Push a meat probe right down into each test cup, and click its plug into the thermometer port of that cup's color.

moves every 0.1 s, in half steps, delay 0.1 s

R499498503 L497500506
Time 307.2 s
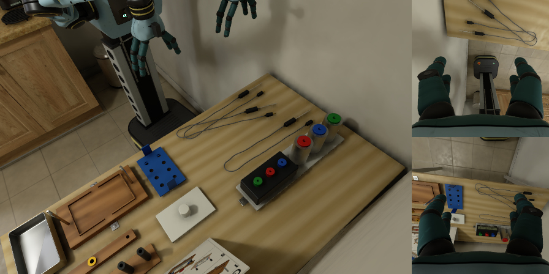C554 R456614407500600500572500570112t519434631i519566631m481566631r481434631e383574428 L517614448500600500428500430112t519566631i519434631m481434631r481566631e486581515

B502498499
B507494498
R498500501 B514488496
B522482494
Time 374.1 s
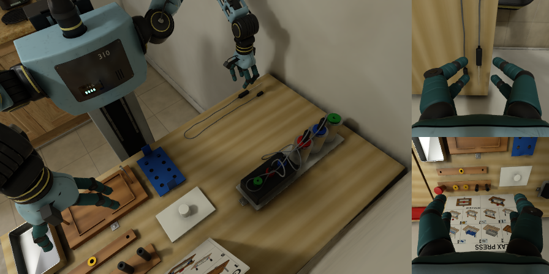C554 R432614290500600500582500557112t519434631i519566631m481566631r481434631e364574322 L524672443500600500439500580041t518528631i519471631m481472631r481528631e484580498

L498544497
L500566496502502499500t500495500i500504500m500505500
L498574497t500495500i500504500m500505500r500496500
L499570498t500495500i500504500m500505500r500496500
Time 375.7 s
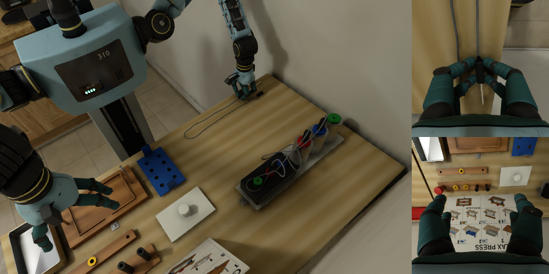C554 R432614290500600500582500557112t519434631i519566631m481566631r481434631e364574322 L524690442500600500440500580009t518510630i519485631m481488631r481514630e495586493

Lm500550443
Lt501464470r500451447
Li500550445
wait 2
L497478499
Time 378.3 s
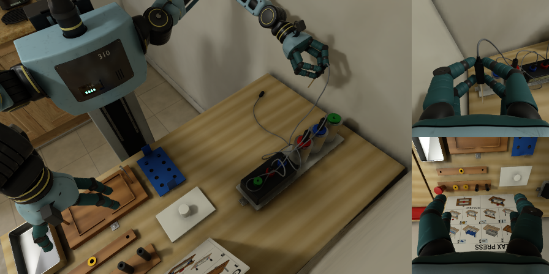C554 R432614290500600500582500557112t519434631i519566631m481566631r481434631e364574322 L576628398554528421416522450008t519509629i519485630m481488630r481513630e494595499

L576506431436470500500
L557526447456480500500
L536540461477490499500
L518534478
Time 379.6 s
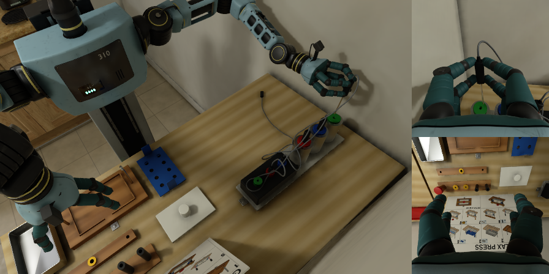C554 R432614290500600500582500557112t519434631i519566631m481566631r481434631e364574322 L590633385567500425425501433008t518510630i519485630m481488630r481513630e509610485

L499512498508500491500
L497514499
L497518499504500495500
L497518499
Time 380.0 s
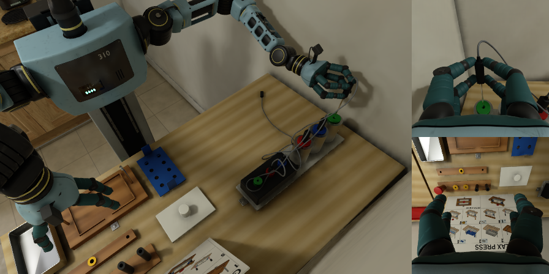C554 R432614290500600500582500557112t519434631i519566631m481566631r481434631e364574322 L590635385567500425426508434008t518510630i519485630m481488630r481513630e509611484

L498522501
L497524502
L497536502
L496552500
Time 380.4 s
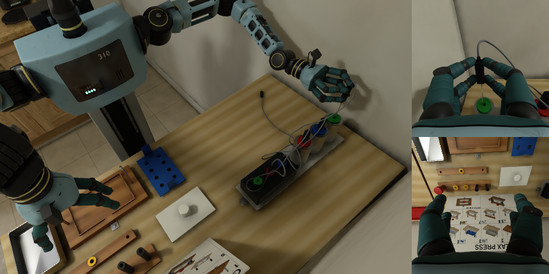C554 R432614290500600500582500557112t519434631i519566631m481566631r481434631e364574322 L590639385567500425426509434008t518510630i519485630m481488630r481513630e510612483

L498564501t500471481i500546457m500546457r500455461
L498572501t500467477i500549450m500548449r500452454
L498568501
L497564502t500465473i500550442m500549442r500451446
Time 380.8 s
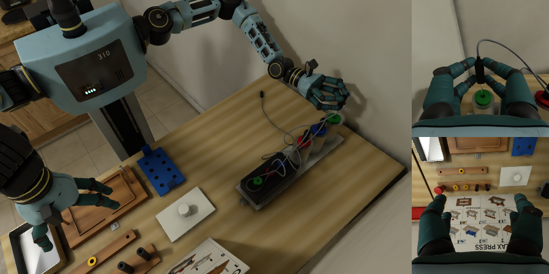C554 R432614290500600500582500557112t519434631i519566631m481566631r481434631e364574322 L590648385567500425426509434008t518510629i519485630m481488630r481513630e511614481

L498562501
L501554502i500550443r500451447
L499544503t500465474
L499534503
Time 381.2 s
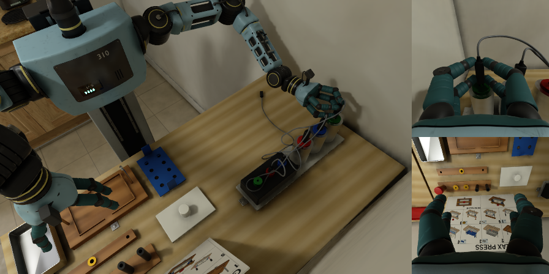C554 R432614290500600500582500557112t519434631i519566631m481566631r481434631e364574322 L590657385567499425426509434008t518510629i519485630m481488630r481513630e513618478

L498524501
hold
L499514503t500463469i500550447m500549445
L499500503
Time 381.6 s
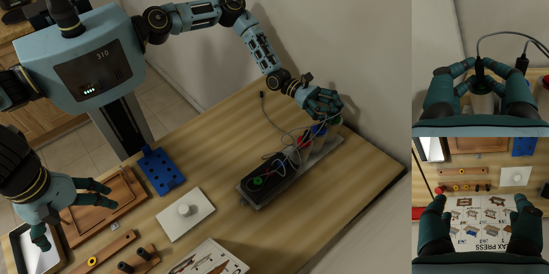C554 R431614290500600500582500557112t519434631i519566631m481566631r481434631e364574322 L590659385567499426426509433008t519509629i519485630m481488630r481513630e513619476

L499494503
hold
hold
hold
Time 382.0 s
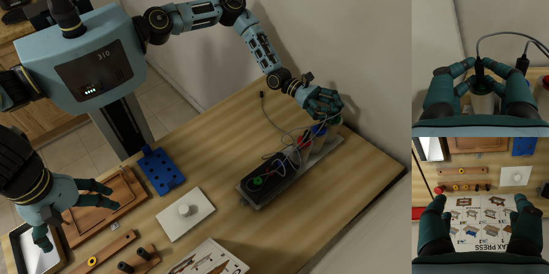C554 R432614290500600500582500557112t519434631i519566631m481566631r481434631e364574322 L590659385567500425426509434008t518509629i519485630m481488630r481513630e513618477

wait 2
Lt500479487i500534479m500533478r500467479
L497498502t501500500i500499500m500499500r500499500
Lt500502500i500498500m500498500r500502500
L495498503t500504500i500496500m500496500r500504500
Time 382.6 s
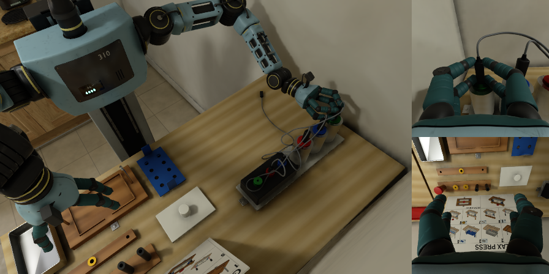C554 R432614290500600500582500557112t519434631i519566631m481566631r481434631e364574322 L590659385567500425426509434009t518510629i519484630m481488631r481514630e513618478

L483496514t500512500i500490500m500489500r500510500
L468492529t500516501i500487500m500486500r500514500
L449482548505502501500t500512501i500492500m500489500r500514500
L433470561514504504500i500498500m500495500r500507500
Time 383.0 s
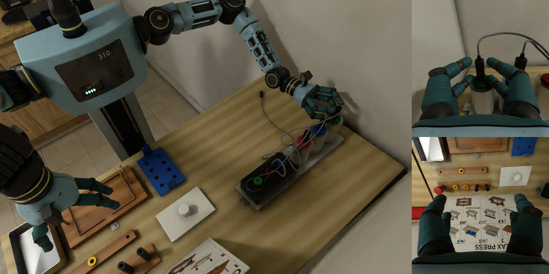C554 R433614290500600500582500557112t519434631i519566631m481566631r481434631e364574322 L589658387567500426426509434029t519521630i519476631m481479631r481522631e512616479

L424464569530506508500i500501500r500501500e441426578
L419464572547510514500r500497500
L418474570563516522500
L419486567570522527500
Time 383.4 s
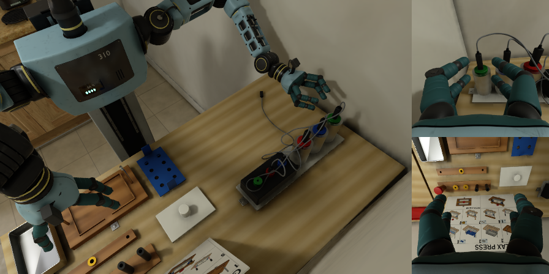C554 R432614290500600500582500557112t519434631i519566631m481566631r481434631e364574322 L578654398565514425424515437037t519527631i519473631m481473631r481528631e504605491

L420500562574526529500
L425510559575528531500
L429518557574530534500
L433524556574530536500
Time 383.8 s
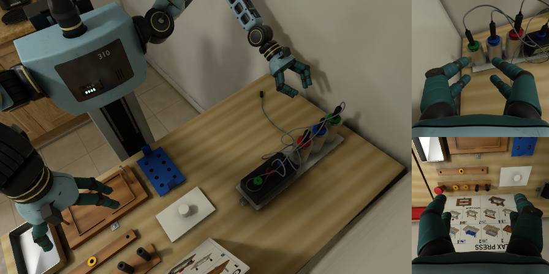C554 R432614290500600500582500557112t519434631i519566631m481566631r481434631e364574322 L565654409551552432414526455037t519527631i519473631m481474631r481527631e493586495

L435528560574532536500
L439530562574532536500e507456459
L442530563571534536500e519468457
L443532562568536535500e527478455
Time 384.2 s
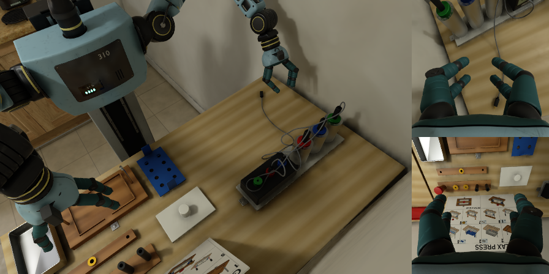C554 R432614290500600500582500557112t519434631i519566631m481566631r481434631e364574322 L555660419528584453404521481037t519527631i519473631m481474631r481527631e490575490

L449532559563536533500e533490456
L455534554555532528500
L463538544539524519500
L472542532523514512500
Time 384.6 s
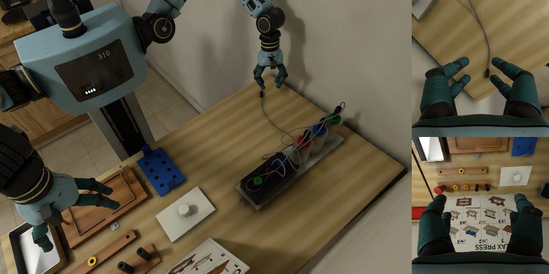C554 R432614290500600500582500557112t519434631i519566631m481566631r481434631e364574322 L546666430505599484400506506037t519527631i519473631m481474631r481527631e494572483

L482532522
hold
hold
hold
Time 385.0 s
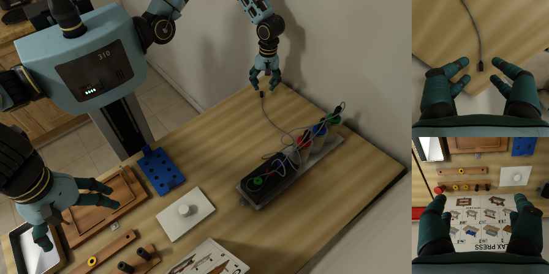C554 R432614290500600500582500557112t519434631i519566631m481566631r481434631e364574322 L543671434499600493401500512037t519527631i519473631m481474631r481527631e497573481

hold
L498520504500498500500t500496500i500504500m500505500r500496500
L497542506502496499500
L498564508502494499500i500504500
L498574508502494499500t500496500i500504500m500505500r500496500
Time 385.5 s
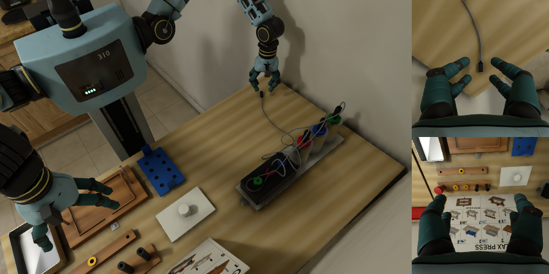C554 R432614290500600500582500557112t519434631i519566631m481566631r481434631e364574322 L543674435499600494401500511032t519524631i519476631m481476631r481524631e498574481

L497570506t500496500i500504500m500504500r500496500
L497558506500496500500i500504500m500504500
L498542504t500496500i500504500m500504500r500496500
L497528502t500496500i500504500m500504500r500496500
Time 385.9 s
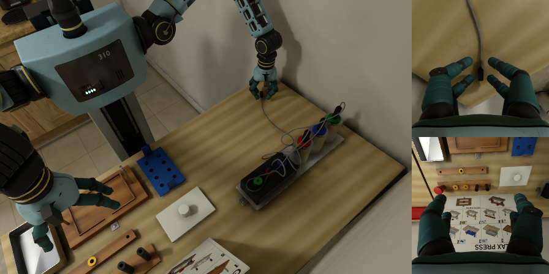C554 R433614290500600500582500557112t519434631i519566631m481566631r481434631e364574322 L543686436499600495400500508024t519520631i519480631m481481631r481520631e503580480

L497514499499500498500i500504500m500504500
Lt500496500i500504500m500504500r500496500
L496502500t500496501i500504501m500504501r500496501
Li500504500
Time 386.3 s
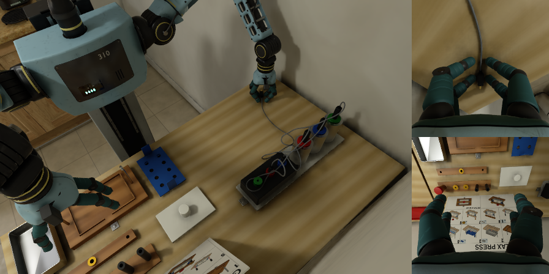C554 R432614290500600500582500557112t519434631i519566631m481566631r481434631e364574322 L543689436500600494400500508015t519516631i519484631m481484631r481517630e504582479

Lt500496500i500504500m500505500r500496500
Lt500495500i500505500m500506500r500495500
Lt500494500i500505500m500506500r500494500
Lt500495500i500505500m500501500r500499500
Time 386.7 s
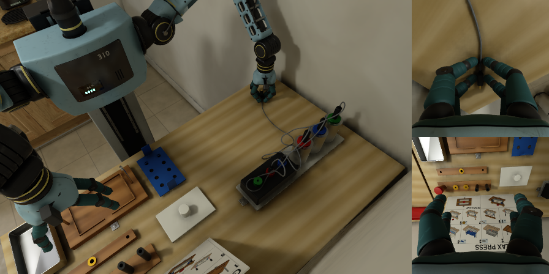C554 R432614290500600500582500557112t519434631i519566631m481566631r481434631e364574322 L543689436500600495400501508006t519511631i519489631m481486632r481514631e504581479

Lt500495500i500505500m500501499r500500499
Lt500496498i500506497m500510496r500491496
Lt500482490i500526484m500531483r500470484
Lt500469475i500543460m500548460r500453461
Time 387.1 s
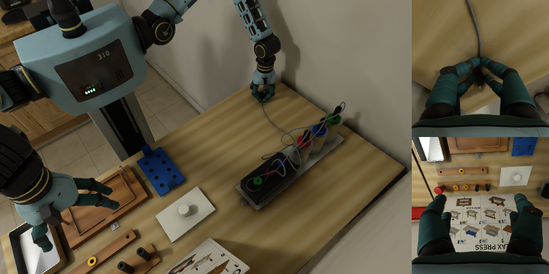C554 R432614290500600500582500557112t519434631i519566631m481566631r481434631e364574322 L543689436500600495400501508000t519506631i519492631m481487631r481513631e504581479

Lt500462464i500548440m500553439r500449440
Lt500464466i500547442m500552440r500450442
hold
L496490500t500465468e498492497
L495468496
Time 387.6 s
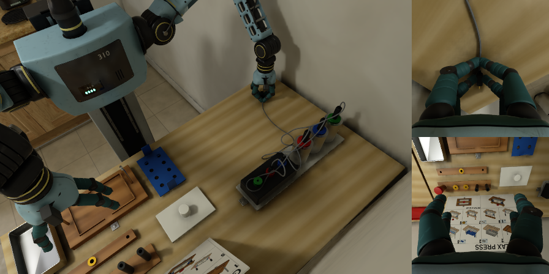C554 R432614290500600500582500557112t519434631i519566631m481566631r481434631e364574322 L543689436500600495400501508000t519503629i519494630m481488631r481509630e504581479

L495440482
L492418461496500500500
L485408437480500498500
L480408417457500493500
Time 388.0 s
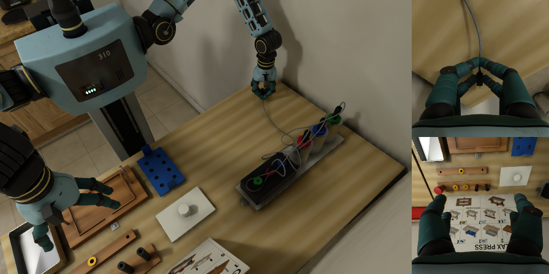C554 R433614290500600500582500557112t519434631i519566631m481566631r481434631e364574322 L542682433500600494400500508000t519503629i519494630m481488631r481509630e502577479

L476416401432500490500
L473426391418498489500
L470436383412494490500
L466442376410490491500
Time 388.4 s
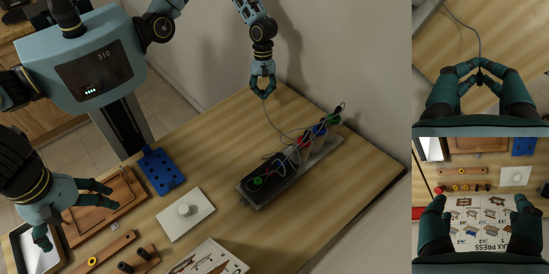C554 R432614290500600500582500557112t519434631i519566631m481566631r481434631e364574322 L539668417504593464400507506000t519503629i519494630m481488631r481509630e494577488

L462448369411488493500
L459454364414484494500
L458460363419480495500
L459464364425476497500
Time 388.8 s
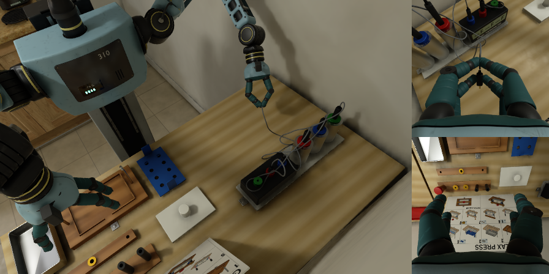C554 R432614290500600500582500557112t519434631i519566631m481566631r481434631e364574322 L534659396511565425401511495000t519503629i519494630m481488631r481509630e493589497

L462470369435474498500
L465474375442472499500
L470478379451472498500
L472482382457470497500
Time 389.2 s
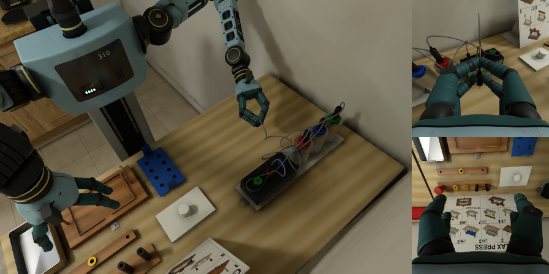C554 R432614290500600500582500557112t519434631i519566631m481566631r481434631e364574322 L528653373523531408403507478000t519503629i519494630m481488631r481509630e502604493

L478488384463466496500i500547441
L484494383468462496500
L490504386474462494500
L493514391481466495500
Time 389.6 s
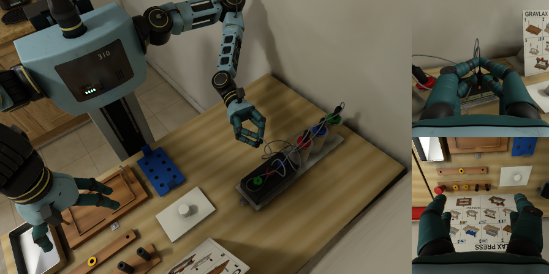C554 R432614290500600500582500557112t519434631i519566631m481566631r481434631e364574322 L525650354540510409408502460000t519503629i519494630m481488631r481509630e514618475

L497528410488476495500
L497542435494486497500e501554409
L499542462
L497530483
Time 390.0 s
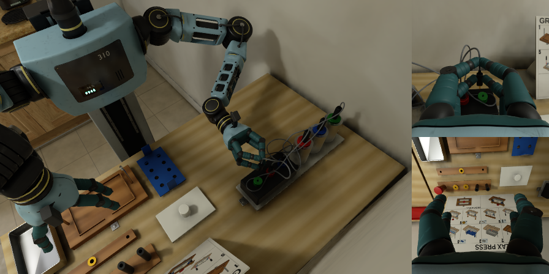C554 R432614290500600500582500557112t519434631i519566631m481566631r481434631e364574322 L525653338553501415415500447000t519503629i519494630m481488631r481509630e517632455

hold
hold
hold
hold
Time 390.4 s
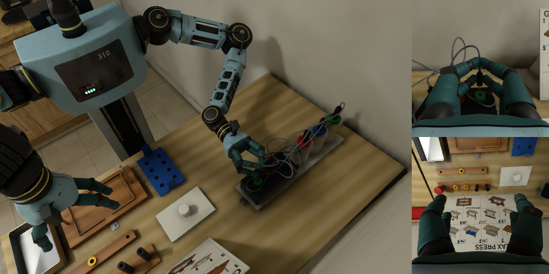C554 R432614290500600500582500557112t519434631i519566631m481566631r481434631e364574322 L525657336554500416416500446000t519503629i519494630m481488631r481509630e517634452

L497506502501500497500
L496512500
L494518501498500497500
L497518502
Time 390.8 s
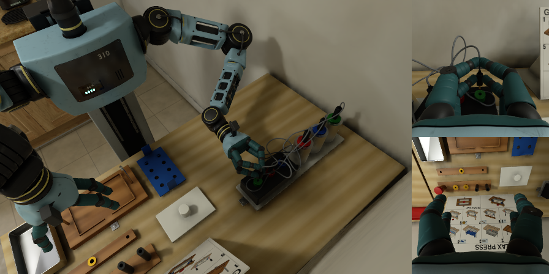C554 R432614290500600500582500557112t519434631i519566631m481566631r481434631e364574322 L525658336554500416416501446000t519503629i519494630m481488631r481509630e517634452

L498520504
L498520504
L497520502
L497522502
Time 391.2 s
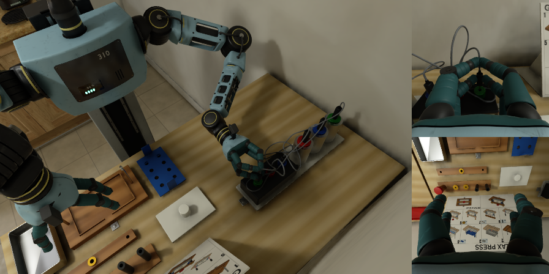C554 R432614290500600500582500557112t519434631i519566631m481566631r481434631e364574322 L525661336554499416416501446000t519503629i519494630m481488631r481509630e516636451

L498524501
L498528501
L498526501
L500526500503500501500
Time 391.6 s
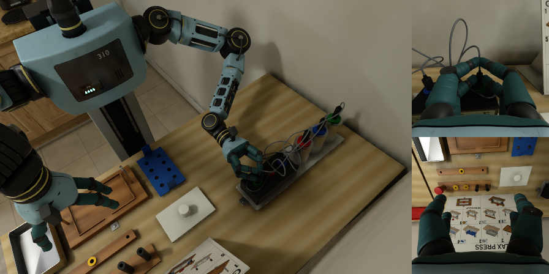C554 R432614290500600500582500557112t519434631i519566631m481566631r481434631e364574322 L525664336554498416416501446000t519503629i519494630m481488631r481509630e515638451

hold
hold
L500506500
L500496500
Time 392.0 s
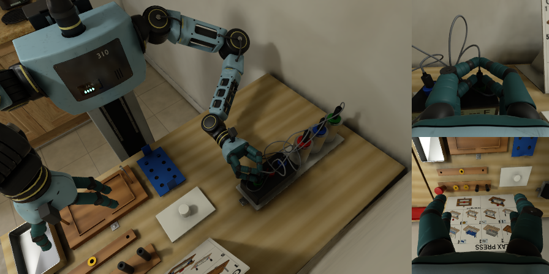C554 R432614291500600500582500557112t519434631i519566631m481566631r481434631e364574322 L524665336554497416416502446000t519503629i519494630m481488631r481509630e515638450

L499494498
hold
hold
hold
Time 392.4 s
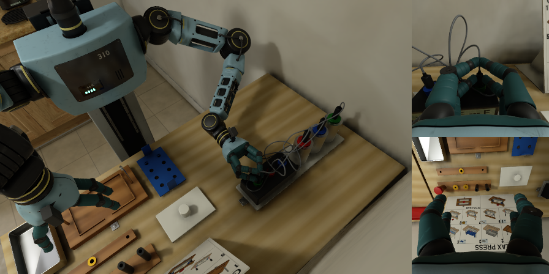C554 R432614290500600500582500557112t519434631i519566631m481566631r481434631e364574322 L525665336554499416416501446000t519503629i519494630m481488631r481509630e515638451

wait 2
L500498500t500469473i500545450m500550448r500453450
Lt500489491i500527479m500532478r500471479
Lt500516502i500491499m500497498r500506499
L498498504t500527503i500476501m500482500r500520501
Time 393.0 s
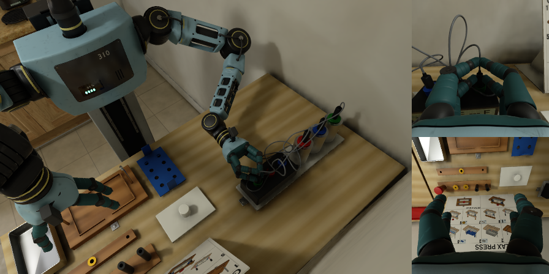C554 R432614290500600500582500557112t519434631i519566631m481566631r481434631e364574322 L525665336554499416416501446000t519505628i519495630m481488631r481510630e515638451

L482496524t500528503i500471502m500479500r500523501
L464490550t500517501i500479502m500481501r500520501
L449474575t500505499i500491500m500492500r500509500
L443456586t500499500i500498500m500499500r500501500
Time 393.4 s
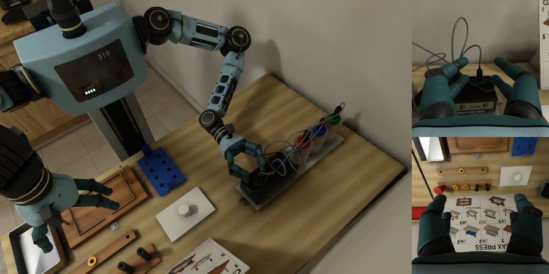C554 R432614290500600500582500557112t519434631i519566631m481566631r481434631e364574322 L522664341554499416416501446045t519531631i519470631m481469631r481531631e515637453

L451430572
L464414550e505452541
L481410527
L489420513
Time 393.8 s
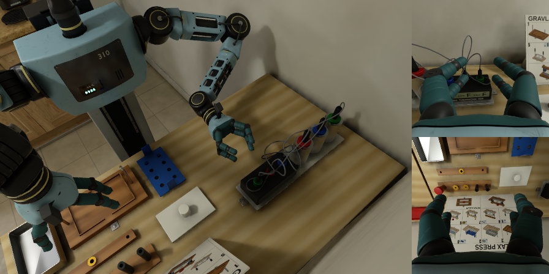C554 R432614290500600500582500557112t519434631i519566631m481566631r481434631e364574322 L514653352554499416416501446044t519530631i519470631m481469631r481530631e516631463

L494446506
hold
hold
hold
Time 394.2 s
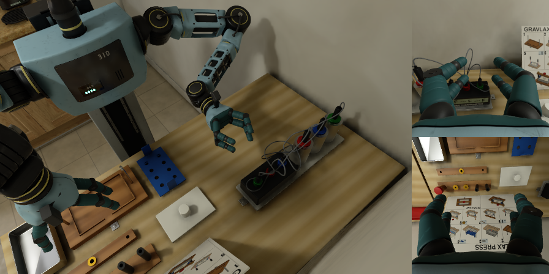C554 R432614290500600500582500557112t519434631i519566631m481566631r481434631e364574322 L514645353554499416416501446044t519530631i519470631m481469631r481530631e516626466

L498498501
hold
hold
hold
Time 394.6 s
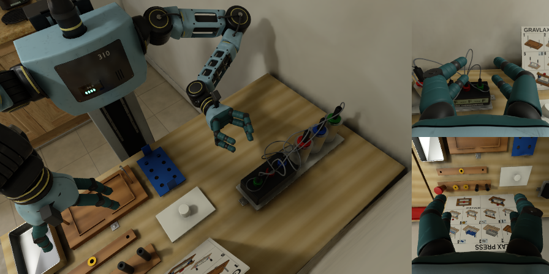C554 R432614290500600500582500557112t519434631i519566631m481566631r481434631e364574322 L514645353554499416416501446044t519530631i519470631m481469631r481530631e516626466

hold
hold
hold
hold
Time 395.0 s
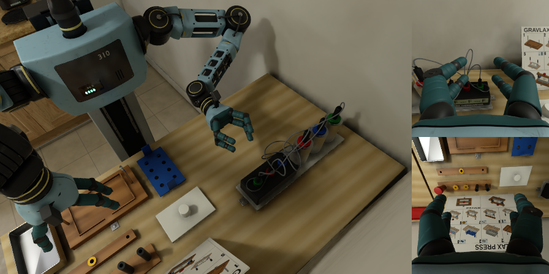C554 R432614290500600500582500557112t519434631i519566631m481566631r481434631e364574322 L514645353554499416416501446044t519530631i519470631m481469631r481530631e516626466

done
